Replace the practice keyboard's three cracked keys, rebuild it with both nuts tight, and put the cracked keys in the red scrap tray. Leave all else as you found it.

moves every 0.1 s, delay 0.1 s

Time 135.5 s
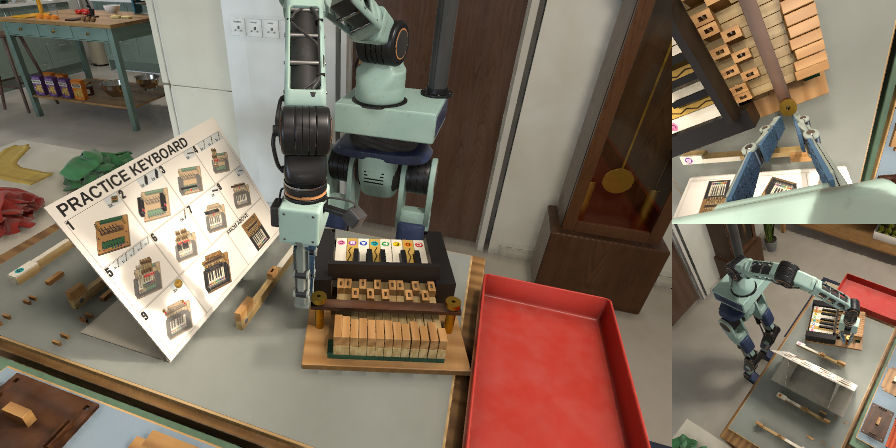C533 R488621388496600500465498406032e495507464

R499499501498556500500
R500499500498555500500
R501500499498556499500
R500500500498556499500
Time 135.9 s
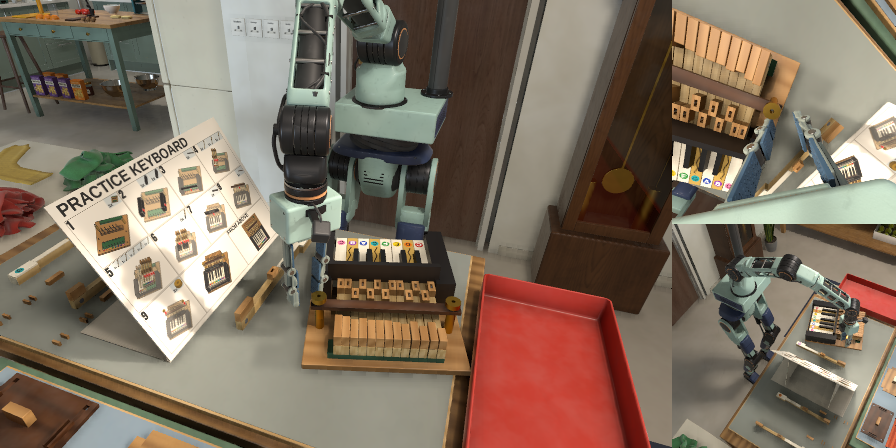C533 R488621388496600500411496454034e500505463

R500500499498556500500
R500500496497556500500e513498496
R500500495497556500500
R499499498498556499500
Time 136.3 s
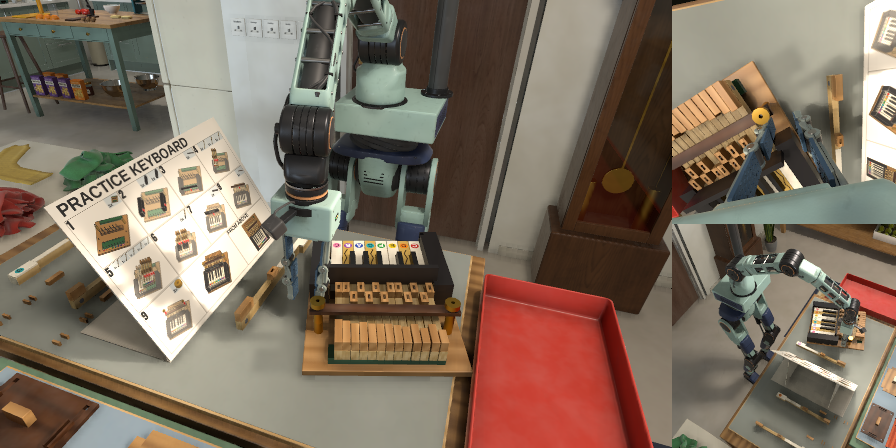C533 R489621389496600500407496536034e506504461

R498499497498556499500
R498499497497557500500
R499499498497556500500
R500500499498557499500
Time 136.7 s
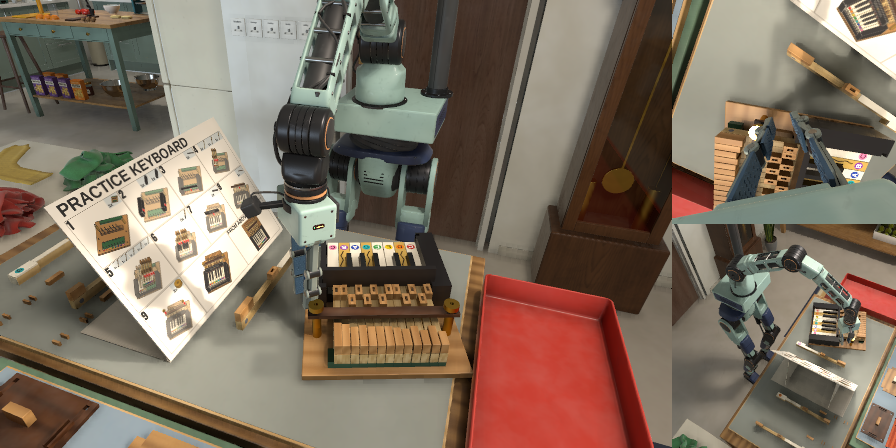C533 R488621388495600499466499594033e513503459

R502501500498556499500
R505504500498555499500
R503503500498555500500
R501501501498556499500
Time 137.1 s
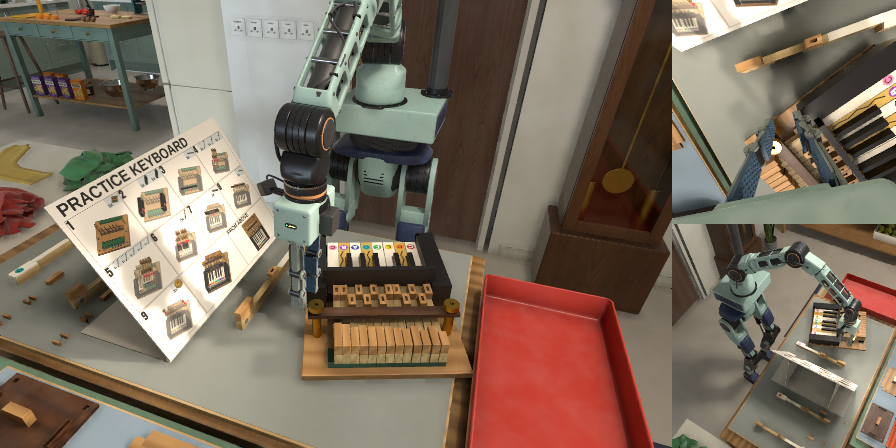C533 R488620388496600499547503588034e520504457

R500502500498556499500
R500502499498556500500
R500500500498552500500
R500499501499532500500
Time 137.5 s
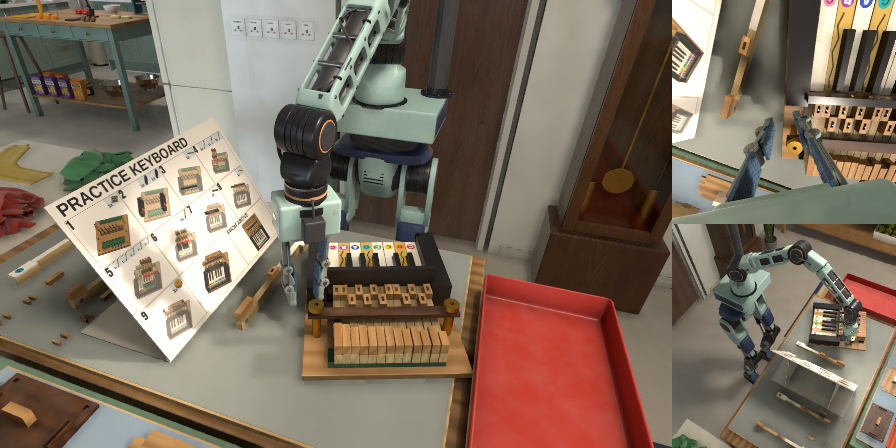C533 R489621388496600499599504515034e528507455

R500500501500511500500
hold
R500500500500500500500
R501500497500500500477
R509501481
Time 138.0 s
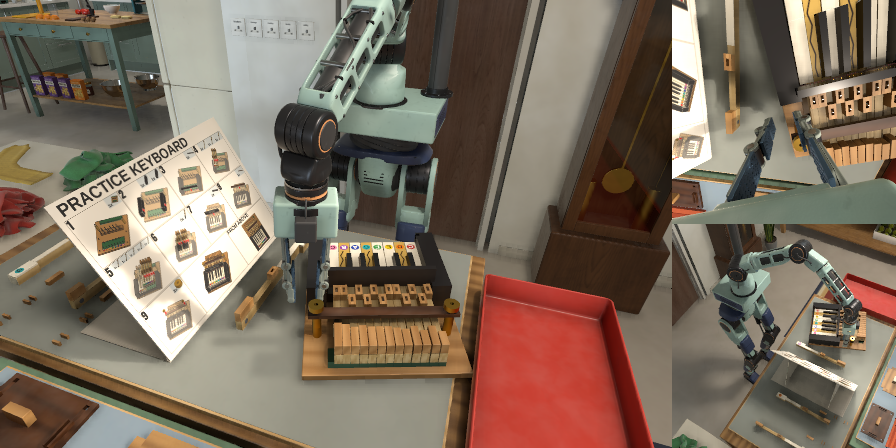C533 R489621388496600500600504504034e529507455

R516501467500496500500
R513501475501476500500
R506500486501454500500
R501500497501444500500
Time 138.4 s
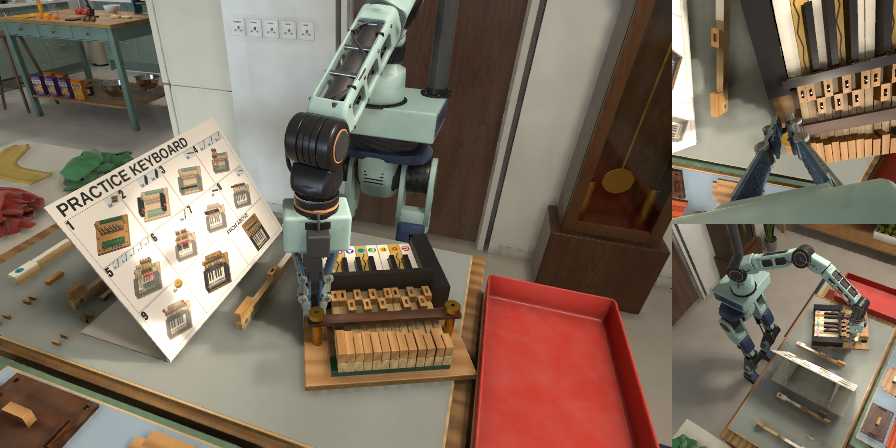C533 R493621379496600501598504519011e529514452

R503500498501441500500
R506500497501441499500
R507500498502441499500
R506500500502441500500
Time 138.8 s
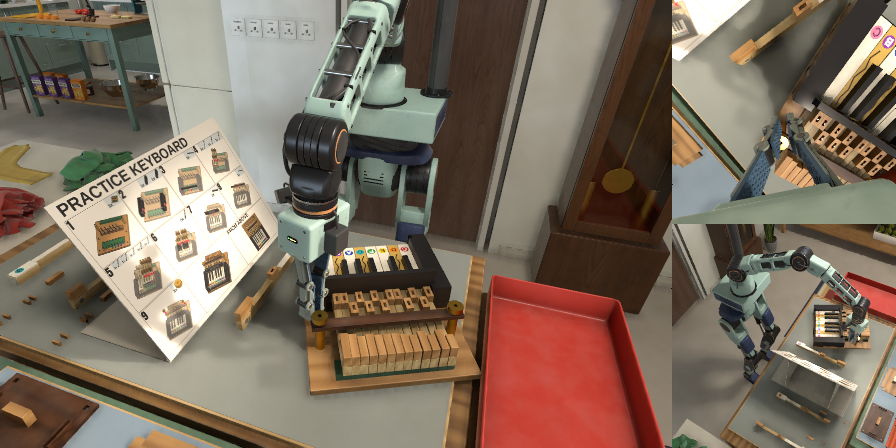C533 R492621378495600500541502591011e522512453

R504503501503441500500
R503502499503441500500
R502501500502441500500
R502501500502442500500
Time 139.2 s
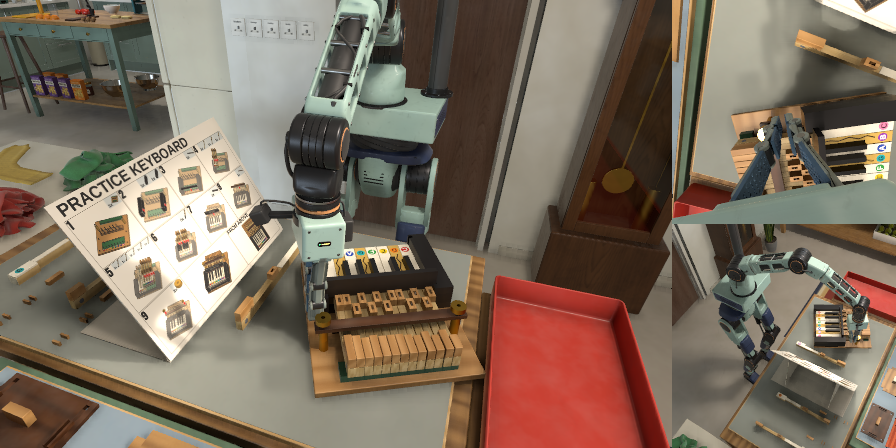C533 R493621378495600500456498590010e516511454

R501500500503442500500
R500500500503443501500
R501500500502442500500
R501500500502441500500e482502504
